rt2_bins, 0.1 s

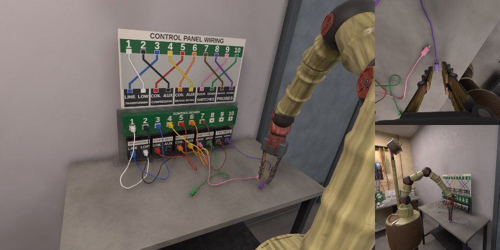R 521 -213 59, -4 5 -100, -83 -55 0, 25. Base. Camera -116 371 612, 87 -28 -40, -27 -96 8

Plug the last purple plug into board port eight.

0 129 128 123 128 128 128 207 128 128 128
